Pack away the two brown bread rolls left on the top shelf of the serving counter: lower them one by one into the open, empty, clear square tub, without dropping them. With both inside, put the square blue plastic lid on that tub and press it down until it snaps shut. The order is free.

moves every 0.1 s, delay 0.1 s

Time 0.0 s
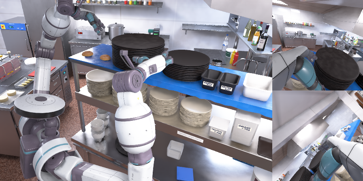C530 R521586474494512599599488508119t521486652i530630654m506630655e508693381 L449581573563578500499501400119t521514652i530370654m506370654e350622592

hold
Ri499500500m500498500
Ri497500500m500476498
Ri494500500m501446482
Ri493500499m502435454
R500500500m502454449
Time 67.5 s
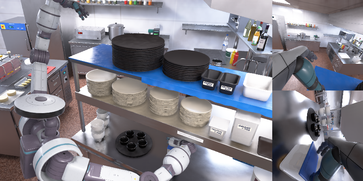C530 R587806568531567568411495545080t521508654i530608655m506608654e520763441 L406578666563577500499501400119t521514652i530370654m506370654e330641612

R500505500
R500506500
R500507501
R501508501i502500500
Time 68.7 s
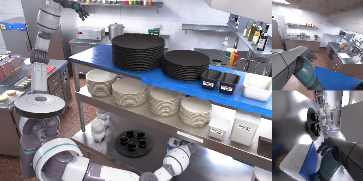C530 R587806568531566568411495545080t522509653i530610654m506608654e520763441 L406579666563577500499501400119t521514652i530370654m506370654e330641613

Rt503498500i502498501
Ri501498501
hold
R500501498499500500500
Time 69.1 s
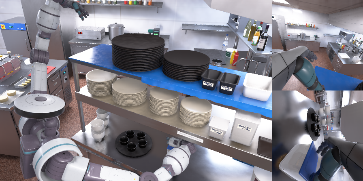C530 R587806568531566568411495545080t523508653i531609655m506608654e520763441 L405578666563577500499501400119t521514652i530370654m506370654e329641613

R498498496t501498500i500498500
R494496489
R490495482t499500500
R487495475t498501500i499501499
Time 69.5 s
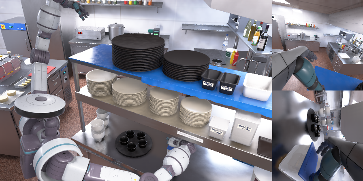C530 R586805567531567568411495545081t524507653i531607655m506608654e520763438 L406578666563577500499501400119t521514652i530370654m506370654e330641613

R484497473t498500500i499502500m500501500
R483497470t499496500i499506500m500505500
R482498468t499492500i500508500m500508500
R480497465t500490500i500510500m500510500
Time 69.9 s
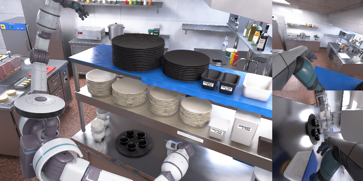C530 R580803556531567567411496546083t522506653i530610655m506610654e519763423 L405578666563577500499501400119t521514652i530370654m506370654e329641612

R478496463t500490500i500510500m500510500
R478495463t500493500
R479496464
R483498470
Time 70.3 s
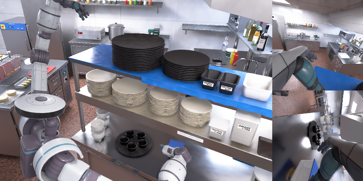C530 R571801541531567567411496546108t521494653i530623655m506622654e515762405 L406578666563577500499501400119t521514652i530370654m506370654e329641612

R488498478
R493500489
hold
R500501500
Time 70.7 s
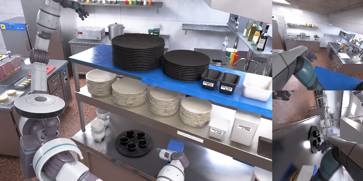C530 R566800532531567568411495545110t521492653i530623655m506623654e512760394 L406578666563577500499501400119t521514652i530370654m506370654e329641613

hold
hold
hold
hold
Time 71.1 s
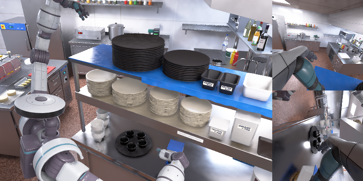C530 R566800531531567568411495545110t521492653i530623655m506623654e512760394 L406578666563577500499501400119t521514652i530370654m506370654e330641612

hold
hold
hold
hold
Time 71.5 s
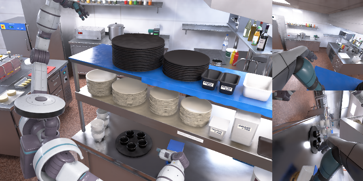C530 R566801531531567568411495545110t521492653i530623655m506623654e512760394 L406578666563577500499501400119t521514652i530370654m506370654e330641613

hold
hold
hold
hold
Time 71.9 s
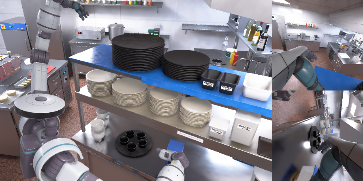C530 R566800531531567568411495545110t521492653i530623655m506623654e512760394 L406578666563577500499501400119t521514652i530370654m506370654e329641613

hold
hold
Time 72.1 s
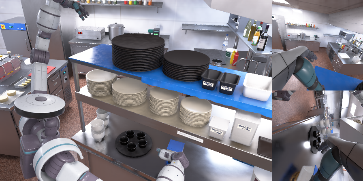C530 R566801531531567568411495545110t521492653i530623655m506623654e512760394 L406578666563577500499501400119t521514652i530370654m506370654e330641613

hold
hold
hold
hold
hold
hold
R500500500
done
